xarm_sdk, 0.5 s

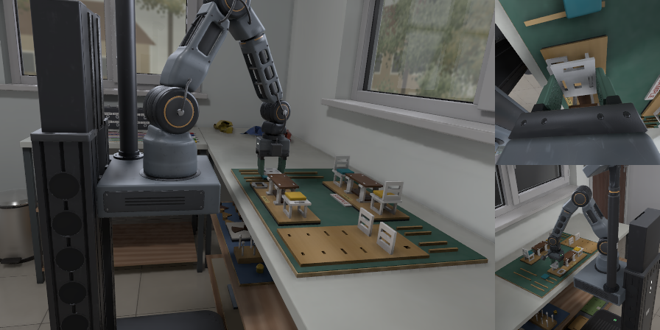R 374 113 76, 1 -1 -100, 100 0 1, 55. Base. Camera 49 -905 372, 23 94 -26, 97 -22 6
arm.set_servo_cartesian([373.6, 113.0, 75.7, 179.6, 0.3, 89.7])
arm.set_gripper_position(497)
base.move(0.0, 0.0, 0.0)

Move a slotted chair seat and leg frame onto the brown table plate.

arm.set_servo_cartesian([372.7, 112.8, 86.8, 179.5, 0.4, 89.8])
arm.set_gripper_position(406)
base.move(0.1, 0.0, 0.0)
